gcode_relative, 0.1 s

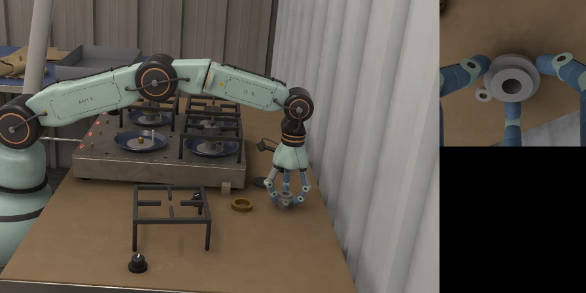R 653 -29 31, 0 0 -100, 90 43 0, 49, tips 0 -32 147, 29 17 148, -27 16 147. Base. Camera 456 -1279 659, 1 93 -37, 100 2 7

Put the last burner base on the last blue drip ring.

G91 G1 X0.0 Y0.0 Z0.0 A0.0 B0.0 C0.0 S32.2
M100 (thumb) 0.0 5.2 -1.4
M100 (index) -6.9 -3.9 -2.5
M100 (middle) 6.3 -3.6 -2.4
